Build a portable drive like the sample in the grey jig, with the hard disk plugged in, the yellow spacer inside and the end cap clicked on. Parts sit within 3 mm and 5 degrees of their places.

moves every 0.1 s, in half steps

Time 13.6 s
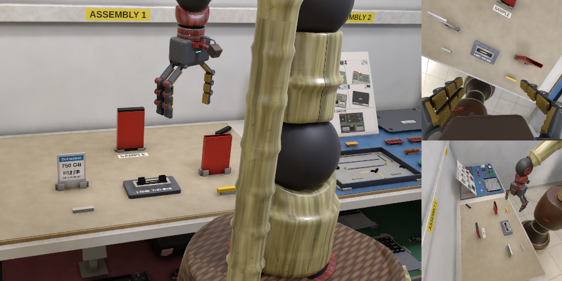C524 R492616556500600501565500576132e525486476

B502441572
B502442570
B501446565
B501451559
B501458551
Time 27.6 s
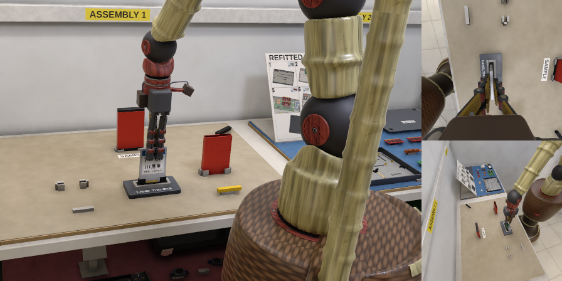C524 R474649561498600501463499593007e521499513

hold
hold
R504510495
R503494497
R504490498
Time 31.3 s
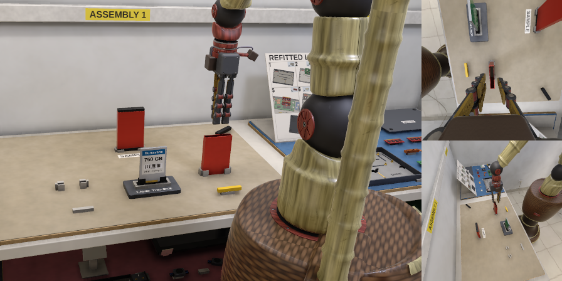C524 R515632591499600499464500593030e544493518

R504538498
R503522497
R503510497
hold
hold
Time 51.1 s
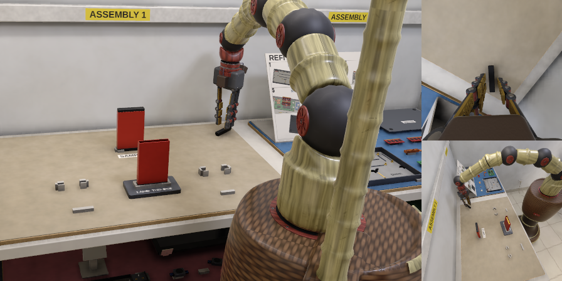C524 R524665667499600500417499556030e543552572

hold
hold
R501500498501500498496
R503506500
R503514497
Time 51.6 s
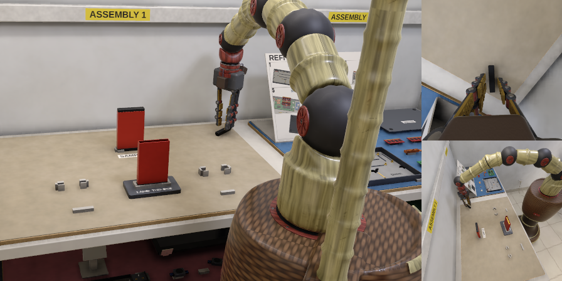C524 R524666667500600500417500556030e543553572

R503516497
R503512497
R501504498
hold
hold
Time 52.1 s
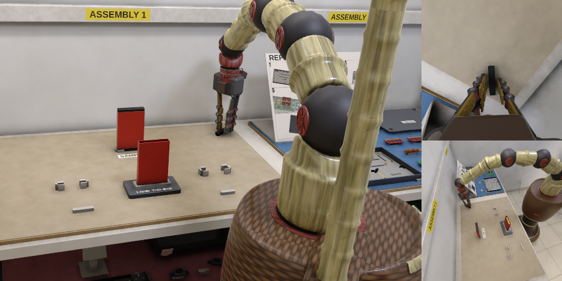C524 R524669667500600500417500557026e543556573

R501494496500498500474
hold
hold
hold
hold
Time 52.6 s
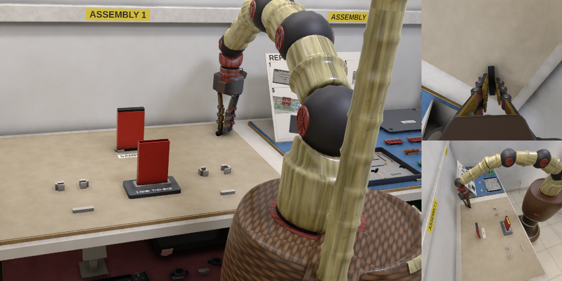C524 R524669667500600500417500556016e543555572

hold
hold
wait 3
R501494496
hold
hold
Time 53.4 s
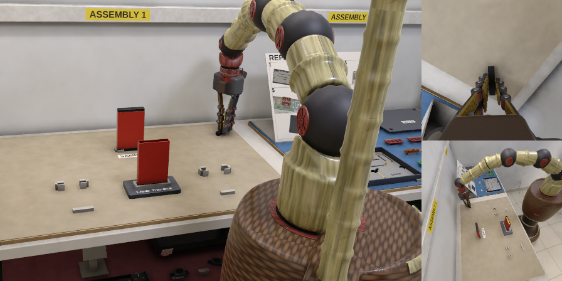C524 R524669667500600500417500556015e543555572

hold
R500482494
R496468489
R490456472502502501500
R483456453500504500500
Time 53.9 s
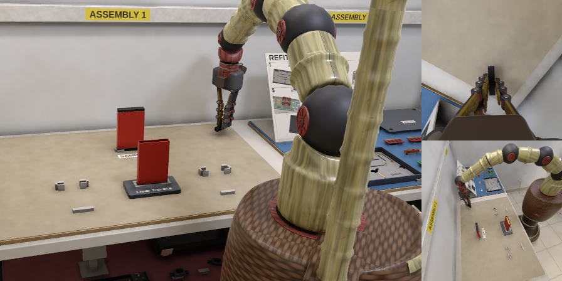C524 R523663663499600501418499557015e543549570

R474452438500504500500
R466454426498506499500
R461454416498510499500
R458456411497514500500
R458456408499516502500
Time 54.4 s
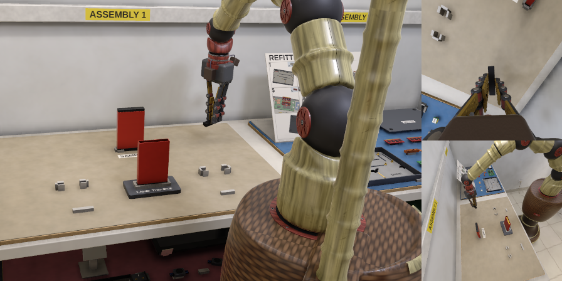C524 R513652642500600501423499564015e538527557

R459460406499518502500
R459460406497520500500
R458462408497522500500
R457464407497522500500
R455466405497522500500
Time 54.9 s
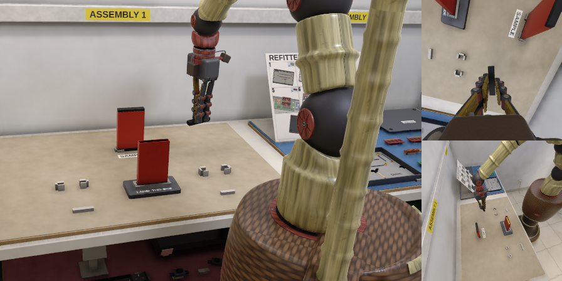C524 R501642617500600501437499578015e534511540

R457466407499522502500
R458466405499522502500
R458468405497520500500
R455470405497520500500
R455472405497518500500
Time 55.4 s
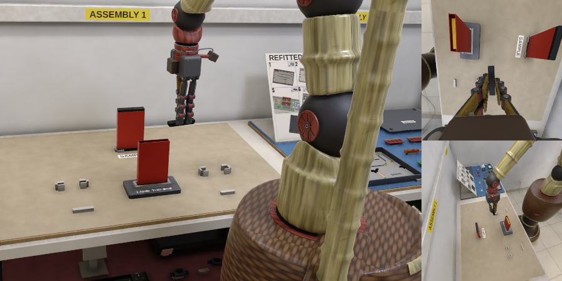C524 R489635591500600501453499589015e531499523

R455472405500516500500
R455472405500514500500
R457476407497512500500
R463482415497508500500
R468490430
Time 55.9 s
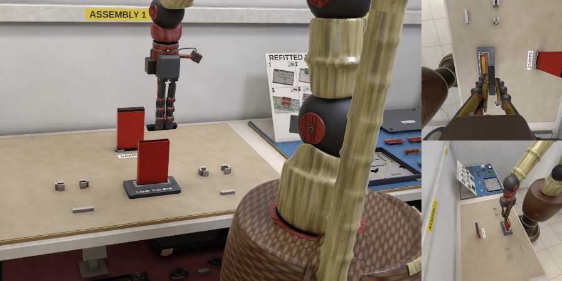C524 R478629567500600501463499593015e530492507

R476502448
R485514466
R493516483499502502500
R498512496
hold
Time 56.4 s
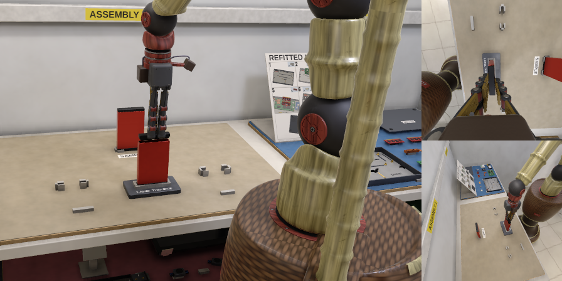C524 R475633561500600500464499593015e528492505

hold
hold
hold
R501498498
hold
R501498498
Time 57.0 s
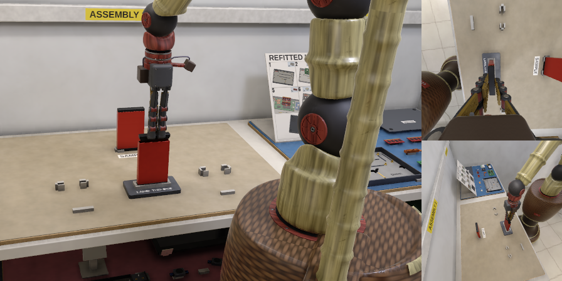C524 R475633561500600500464499593015e528492505

R501500498
hold
hold
R501496498
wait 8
R503494497
hold
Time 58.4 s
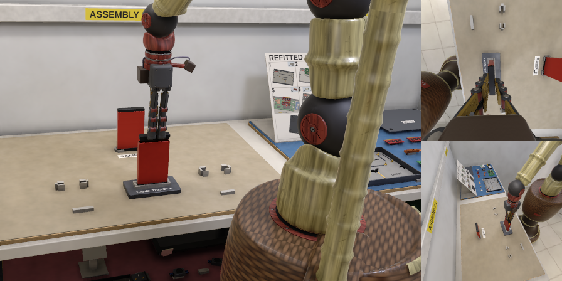C524 R475633561500600500464499593015e528492505

R501496498
hold
hold
hold
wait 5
R500498497
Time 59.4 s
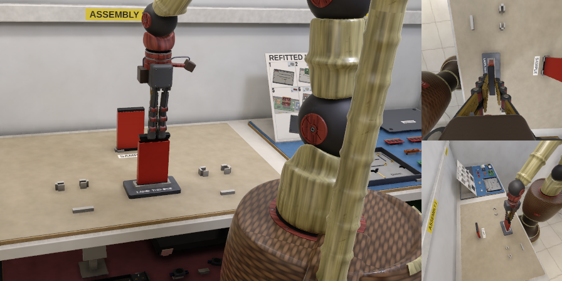C524 R475633561500600500464499593015e528492505

R500500497499500502500
R501504496
R503506497
R501504498
R501502498
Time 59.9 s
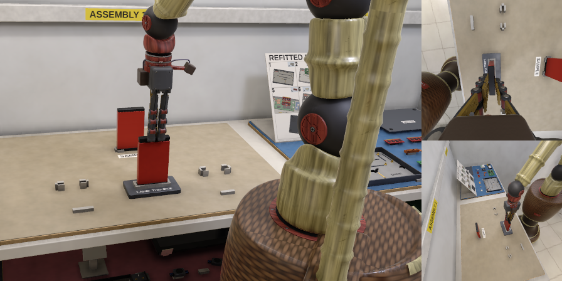C524 R475635561499600500464500593015e527493506

hold
hold
hold
R501504498
R503510497
R503514497
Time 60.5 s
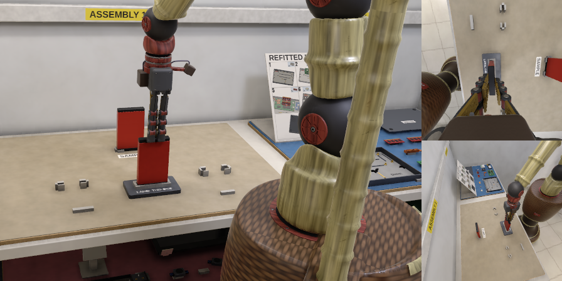C524 R475636561499600500464500593015e527493507

R503520497
R504526495
R504530495
R505530494
hold
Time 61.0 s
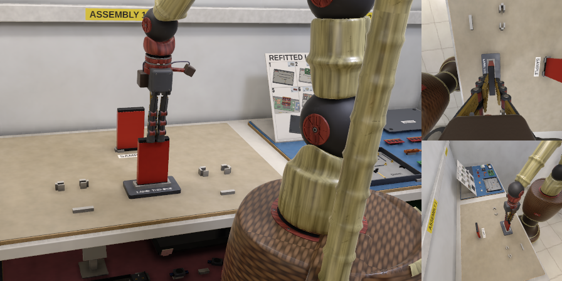C524 R474636561498600501464499593015e526494507

hold
R504512495
R504496495
R504490495
R504488495
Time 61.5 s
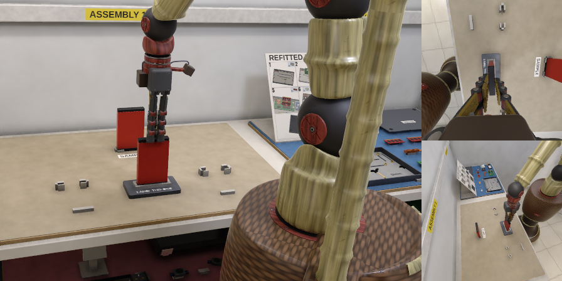C524 R474636561499600500464500593015e527493506

hold
R504490495
hold
hold
R501500498
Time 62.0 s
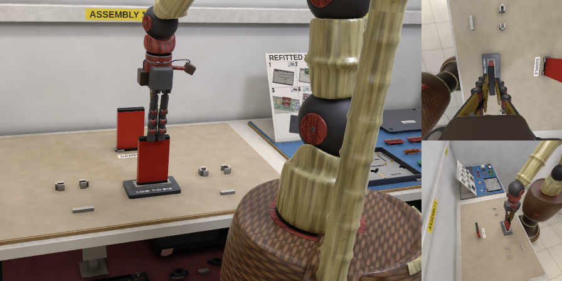C524 R474635561499600501464499593015e528493506

R503504497498500499510
R503504497
hold
hold
hold
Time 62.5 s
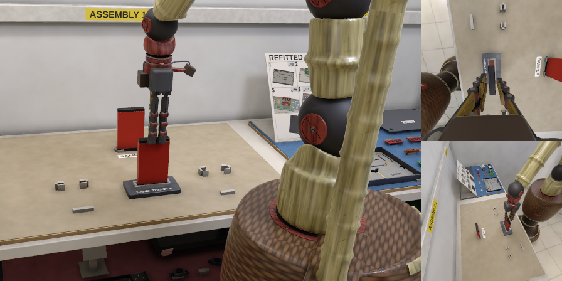C524 R475636561499600500464500593025e527493506

hold
hold
hold
R500480497500500500535
R501464496
R504448495
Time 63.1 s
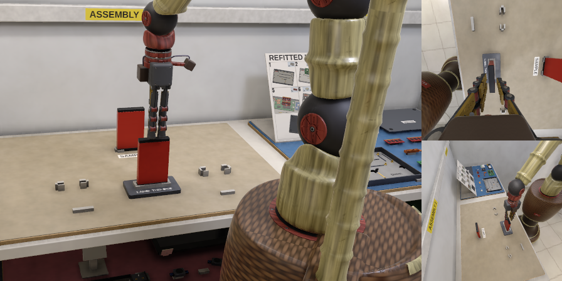C524 R475631561499600500464500593025e528492505

R509438492
R516428485
R524428473
R529436467
R530448468
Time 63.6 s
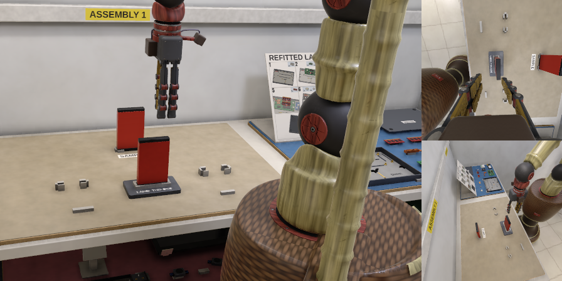C524 R480614555499600500464499593055e538484494

R524468476
R516482485
R507492492
hold
hold
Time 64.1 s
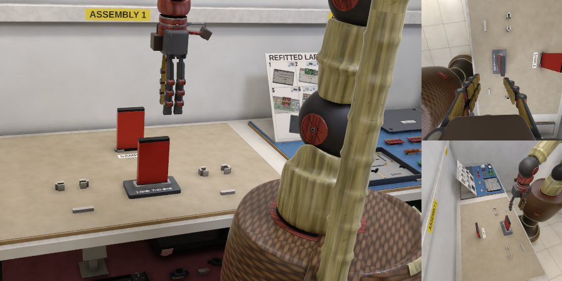C524 R483611553499600500464500593060e542482489

hold
R504496498
hold
hold
hold
hold
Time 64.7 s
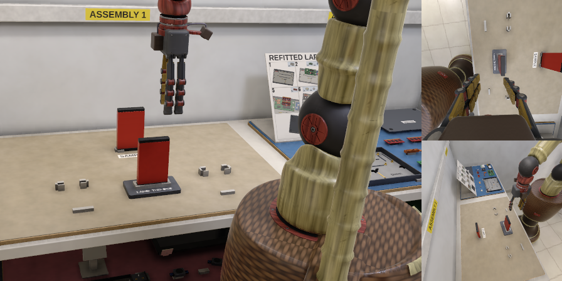C524 R483611553499600500464500593060e543482489

hold
hold
hold
hold
hold
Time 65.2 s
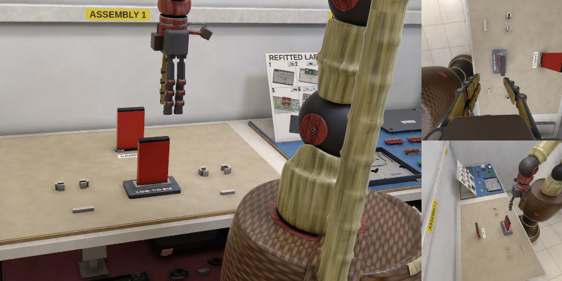C524 R483611553499600500464500593060e543482489

done
